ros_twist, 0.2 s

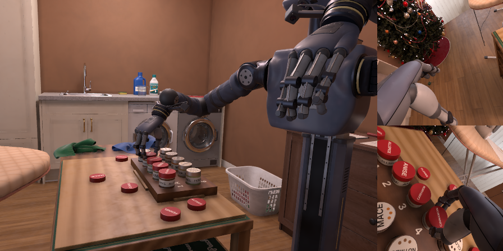R 448 -369 80, 1 2 -100, 99 14 1, 41, tips 15 18 124, 24 74 125, 6 75 125, -10 42 56, -22 41 51. L 545 225 302, 0 0 -100, -100 0 0, 96, tips 15 12 123, 21 -106 124, 4 -106 125, -13 -107 122, -28 -104 102. Base. Camera 956 428 334, -64 -75 -16, -76 65 4

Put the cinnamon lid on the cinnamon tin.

right_twist: {linear: {x: 0.001, y: -0.001, z: -0.007}, angular: {x: 0.00, y: 0.00, z: 0.00}}
right_gripper: {position: 0.027}
right_thumb: {thumb_x: -0.016, thumb_y: -0.158, thumb_z: 0.076}
right_index: {index_x: 0.008, index_y: 0.089, index_z: 0.030}
right_middle: {middle_x: 0.003, middle_y: 0.085, middle_z: 0.036}
right_ring: {ring_x: 0.001, ring_y: 0.008, ring_z: -0.002}
right_little: {little_x: 0.000, little_y: 0.000, little_z: 0.000}
left_twist: {linear: {x: 0.000, y: 0.000, z: 0.000}, angular: {x: 0.00, y: 0.00, z: 0.00}}
left_gripper: {position: 0.096}
left_thumb: {thumb_x: 0.000, thumb_y: 0.000, thumb_z: 0.000}
left_index: {index_x: 0.000, index_y: 0.000, index_z: 0.000}
left_middle: {middle_x: 0.000, middle_y: 0.000, middle_z: 0.000}
left_ring: {ring_x: 0.000, ring_y: 0.000, ring_z: 0.000}
left_little: {little_x: 0.000, little_y: 0.000, little_z: 0.000}
cmd_vel: {linear: {x: 0.000, y: 0.000}, angular: {z: 0.00}}
